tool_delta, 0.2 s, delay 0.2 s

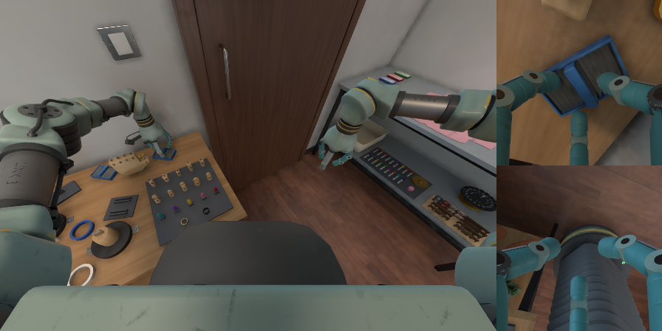R 283 460 376, 0 100 0, 34 0 -94, 41, tips 0 -28 147, 25 14 147, -25 14 147. L -391 552 520, 0 100 0, -99 0 13, 41, tips 0 28 147, 25 -14 147, -25 -15 147. Base. Head 0 52. Camera 591, 0 79 61, 100 0 0

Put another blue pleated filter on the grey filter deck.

R500500500500500500499t500499500i500500500m500500500 L501500510500500500468t500484500i487507500m512507500 B500500500
